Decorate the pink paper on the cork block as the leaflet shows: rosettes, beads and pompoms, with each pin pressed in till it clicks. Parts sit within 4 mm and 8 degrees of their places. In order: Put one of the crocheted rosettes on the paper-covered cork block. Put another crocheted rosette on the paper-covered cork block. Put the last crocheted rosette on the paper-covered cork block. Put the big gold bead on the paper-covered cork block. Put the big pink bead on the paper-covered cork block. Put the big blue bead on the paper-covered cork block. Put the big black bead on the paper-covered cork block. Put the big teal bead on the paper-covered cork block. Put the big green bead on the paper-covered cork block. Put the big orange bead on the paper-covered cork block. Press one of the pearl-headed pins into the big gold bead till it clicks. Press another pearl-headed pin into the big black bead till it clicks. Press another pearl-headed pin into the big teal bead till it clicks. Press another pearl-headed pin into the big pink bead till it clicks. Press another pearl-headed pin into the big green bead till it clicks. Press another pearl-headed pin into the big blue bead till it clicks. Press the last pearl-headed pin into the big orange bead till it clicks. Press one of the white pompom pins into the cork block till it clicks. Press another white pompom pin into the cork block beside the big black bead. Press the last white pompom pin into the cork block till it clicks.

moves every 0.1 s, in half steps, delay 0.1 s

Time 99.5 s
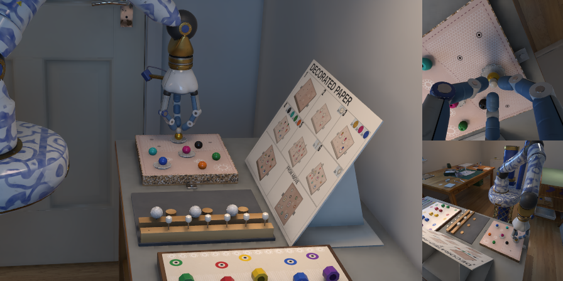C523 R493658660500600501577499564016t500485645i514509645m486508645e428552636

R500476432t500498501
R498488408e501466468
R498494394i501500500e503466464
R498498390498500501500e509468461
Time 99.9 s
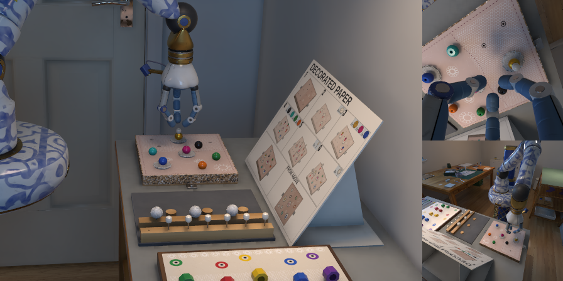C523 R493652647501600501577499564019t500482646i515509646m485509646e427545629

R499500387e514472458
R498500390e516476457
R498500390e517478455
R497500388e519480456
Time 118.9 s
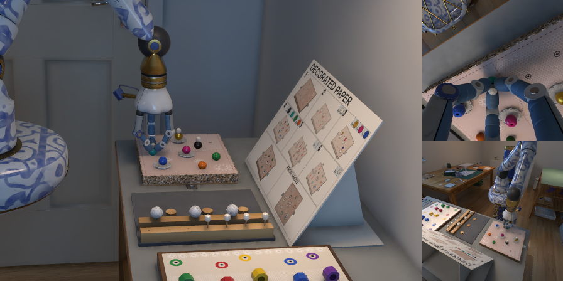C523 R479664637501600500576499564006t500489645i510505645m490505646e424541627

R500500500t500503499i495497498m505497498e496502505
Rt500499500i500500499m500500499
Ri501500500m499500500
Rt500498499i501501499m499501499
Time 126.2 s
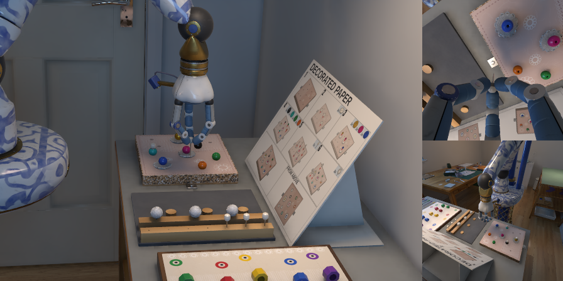C523 R501647610500600500576500565007t500488646i510506646m490506646e434536613

R485500599
R487504577
R492512549
R497512524
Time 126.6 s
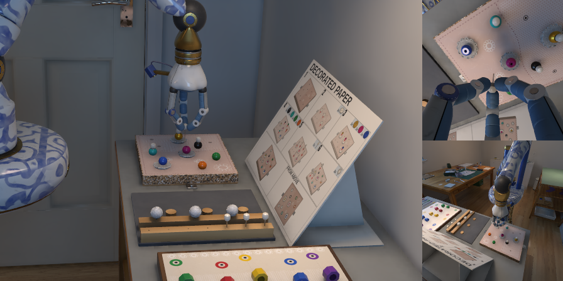C523 R498647631500600500576500565007t500488646i510506646m490506646e430539621

R499506507
R500500500
hold
hold
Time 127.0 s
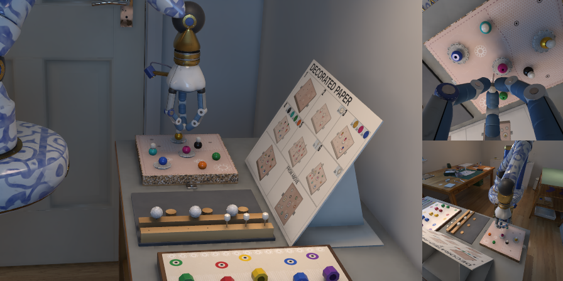C523 R497649634500600500576500565007t500488646i510506646m490506646e430541623

R506500511497500499500
R511502524493500499500
R510510527493500499500
R507518517496500500500
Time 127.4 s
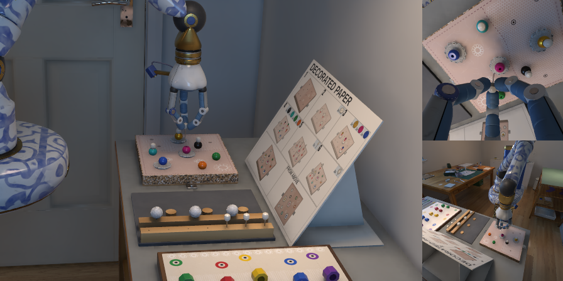C523 R498649636501600498576501565007t500488646i510506646m490506646e430542625

R504520507498500501500
R501520502
R500522500m517489488
R500522500
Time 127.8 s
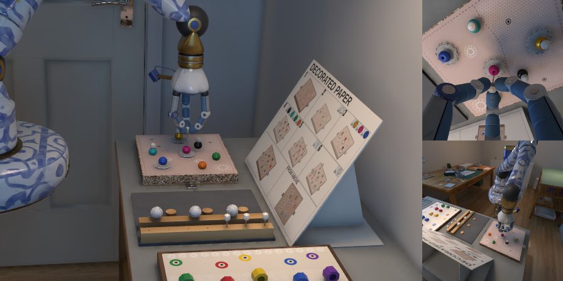C523 R499653638500600496576503565007t500488646i510506646m490506646e432546627

R500518500
R500514500
R500514500
R500516500
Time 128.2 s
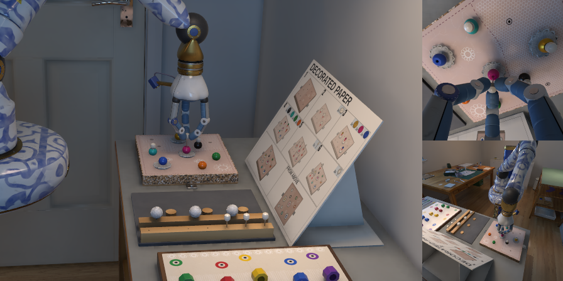C523 R499657638500600496576503565007t500488646i510506646m490505646e433548628

R499522498
R499528498
R500532500e508520514
R500530500
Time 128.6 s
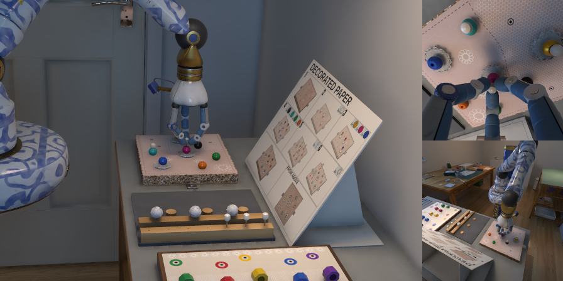C523 R499661638500600496576503565007t500488646i510506646m490505646e435549629

R499520498
hold
hold
R499506498
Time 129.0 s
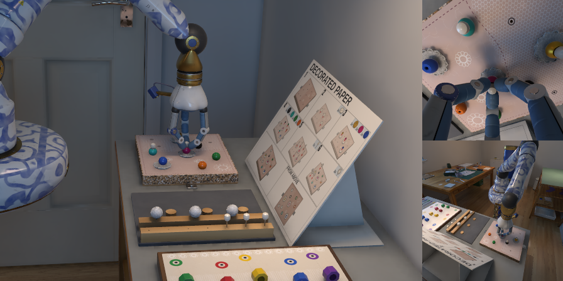C523 R499663638500600496576502565006t500488645i509506645m490505645e435551630

R499500498t500510495i487492492m513493492
R500500500t500503499i495497498m505497498
Rt500499500i500500499m500499500
Rt500499500i501500500m499500500
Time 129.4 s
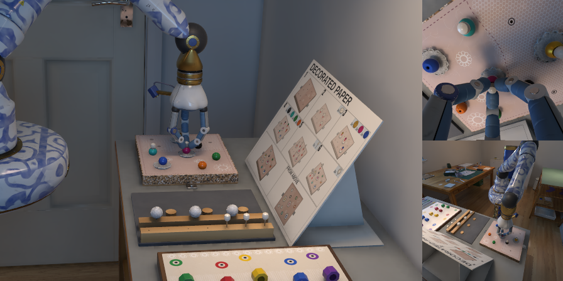C523 R499662638500600496576503565008t500487646i510506646m489506646e435551630

Rt500499499i501501499
hold
R499498498t500498500i501501500m499501500
R499486498t500497500i502501500m498501499
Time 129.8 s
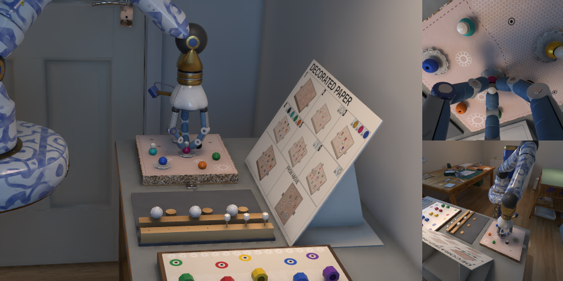C523 R499663638500600496576503565011t500486645i512507645m488506646e435551630

R502472499t500498500m498501499
R503462496i502501500m498501500
R503460489t500499501i502501501m498501501
R507466462i502501501m498502501
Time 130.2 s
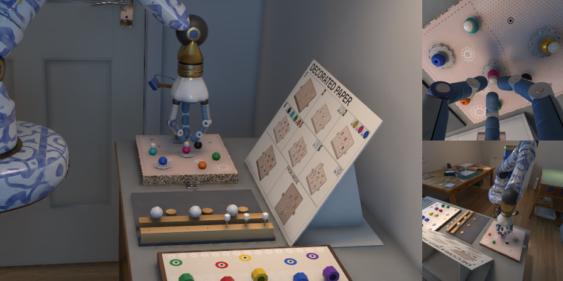C523 R499656638500600496576503565016t500483645i514508645m486507645e433548629

R514476433t500499501i502501501
R522486411
R525494398t500499500e527486461
R524500392503500501500e531492461
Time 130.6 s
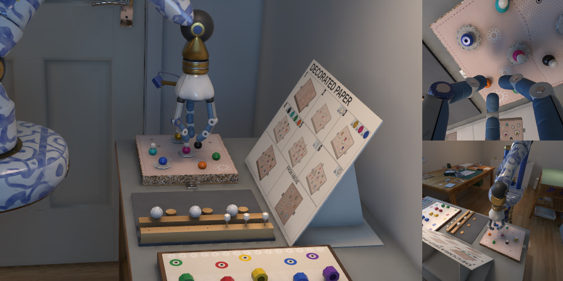C523 R503652623500600496576502565019t500482646i515509646m485509646e435543622

R525500394
R526500391m499500500
R526500391
R526502393502500499500
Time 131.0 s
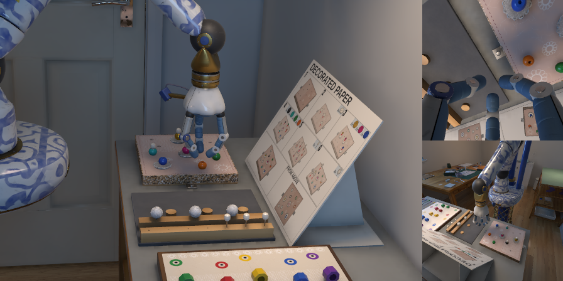C523 R508652600500600498576502565020t500482646i516509646m484509646e442542613

R526502393
R525500394e537510455
R524500392500500500500e537514455
R525502394e537516451
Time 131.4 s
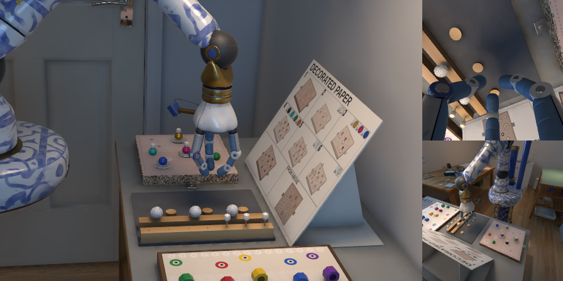C523 R514652577500600499576501565021t500482646i516509646m484509646e450542602

R526504395502500499500e537518446
R524506401e535520447
R521510412e533522451
R514516438e525522466
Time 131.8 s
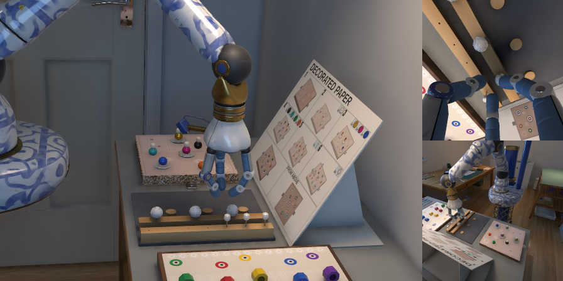C523 R519653556500600500576500566021t500482646i516509646m484509646e458546591

R509518466
R504510486
hold
R500500500
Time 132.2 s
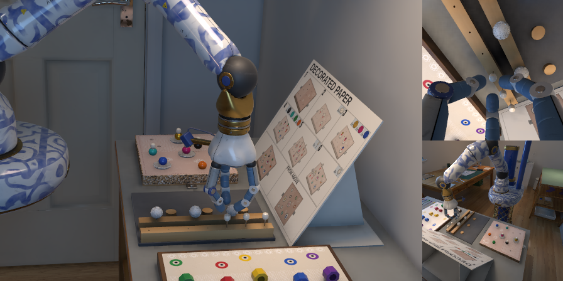C523 R521656549500600500576500565021t500482646i516509646m484509646e462550586

hold
R500502500
R498506501
R498514501
R500522500
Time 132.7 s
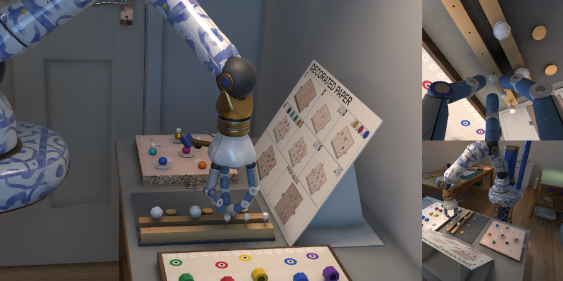C523 R521657549500600500576500565021t500482646i516509646m484509646e462550586

R500526500
R500522500
R500516500
R500508500
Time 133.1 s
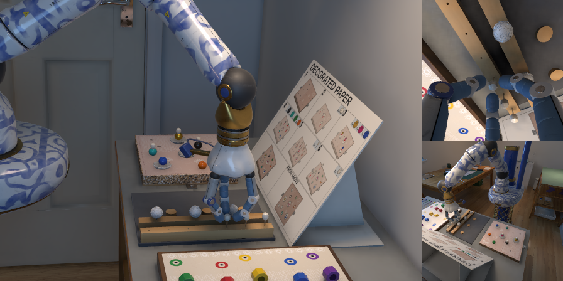C523 R521662549500600500576500565021t500482646i516509646m484509646e464552585

hold
R500500500
Rt500505500i496498500m504498500
hold
Ri496497500
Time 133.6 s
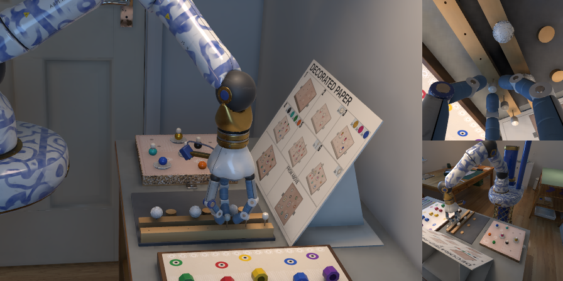C523 R521663549500600500576500565017t500484646i514509647m485508646e465553585

Rt500505500i496497500m504498500
Ri496497500m504498500
Rt500501500i499500500m504498500
Rt500503498i495497497m504497497
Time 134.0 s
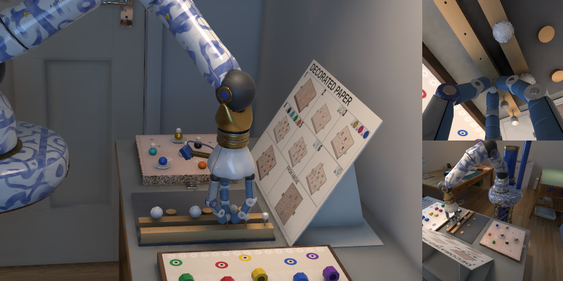C523 R521663549500600500576500565010t500488647i511507647m488507647e465553585

Rt500509495i488493492m511493493
Rt500513493i483490489m515491490
Rt500510495i487492492m512493493
hold
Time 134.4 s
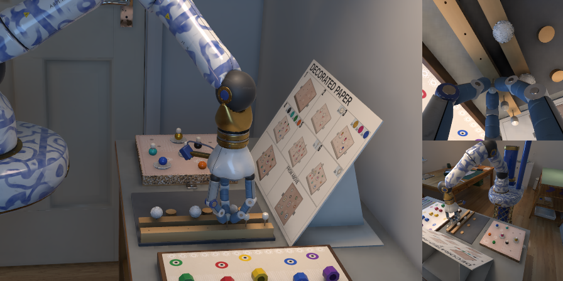C523 R521663549500600500576500565007t500488646i510506646m489506646e465553585

Rt500510495m513493493
R500492500m513493492
R500480500i487492492
R498462501t500511495i486492492m514493492
R498444501t500511494
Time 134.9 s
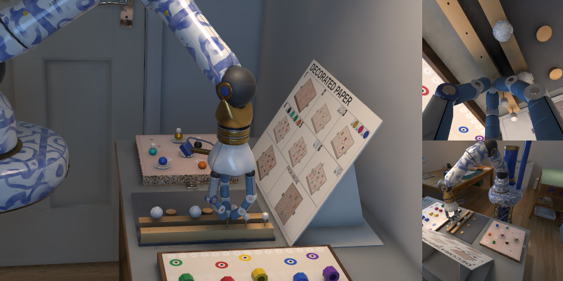C523 R521660549500600500576500565007t500488646i510506646m489506646e464552585

R498438510i486492491m514492491
R498442526t500512494i485491491e476474519
R499460553t500512493i484491490m516491490e477480533
R498480581500498500500t500513493i483490489m517490489e477486542
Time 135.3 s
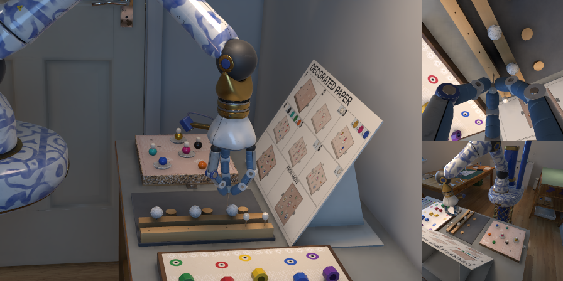C523 R521648553501600500576500565007t500489646i510506646m489506646e459546587

R496496598e476490549
R495500605e476494549
R496500607e478496548
R496500607e478500548
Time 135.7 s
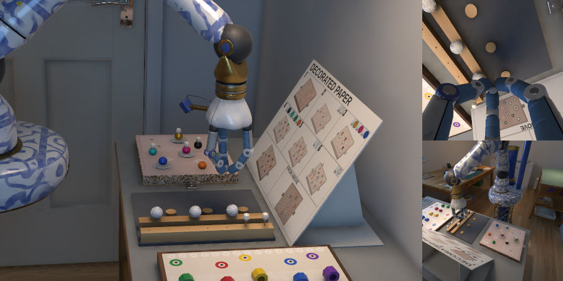C523 R520647573501600500575500566007t500489646i510506646m489506646e454543597

R496500607e479502545
R496500607e481506544
R496500607e482508543
R497500604e482510543
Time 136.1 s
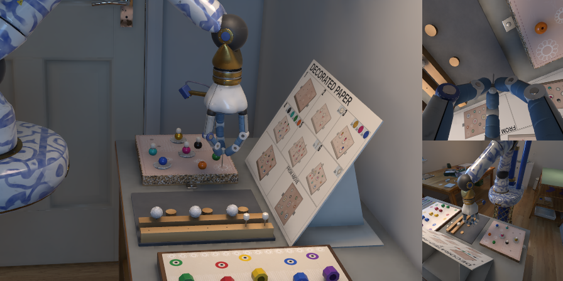C523 R519647596500600499575500566007t500489646i510506646m489506646e449544607

R497498604e483512541
R496498607e485514540
R496500602e487518539
R496500595e489520535
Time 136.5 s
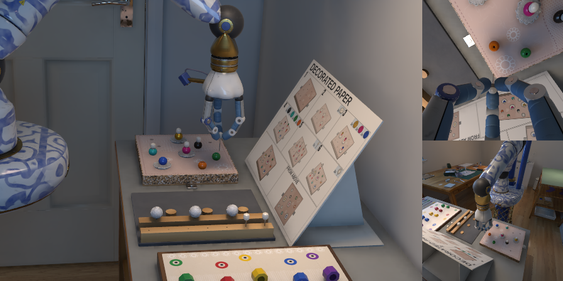C523 R518647619500600499575500566007t500489646i510506646m489506646e445546616

R498500576e493518529
R499502553
R501502527
hold
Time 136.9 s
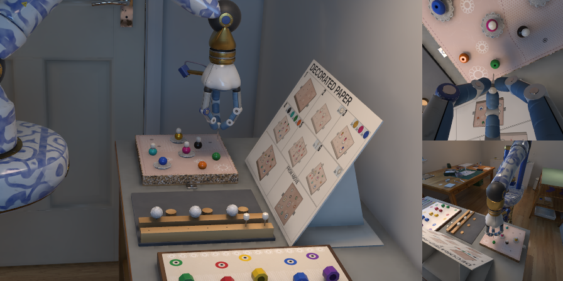C523 R517647633500600500575500566007t500489646i510506646m489506646e443550623

hold
R500500500
R500500500
R500506500
R497516499497500499500
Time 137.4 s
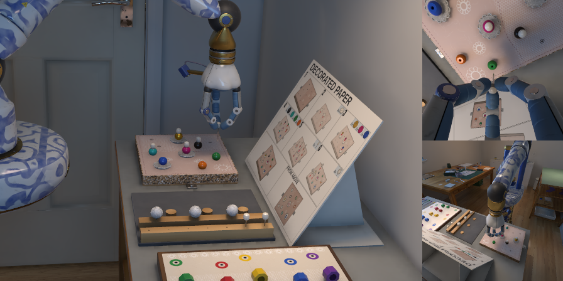C523 R517647634500600500575500566007t500489646i510506646m489506646e443551623

R497526499495500498500
R498530501
R500528500
R501524497
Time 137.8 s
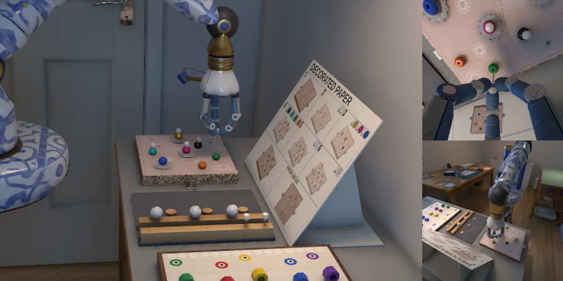C523 R517652634501600498575501566007t500489646i510506646m489506646e444553625

R499520498
R500520500
R500522500
R500524500
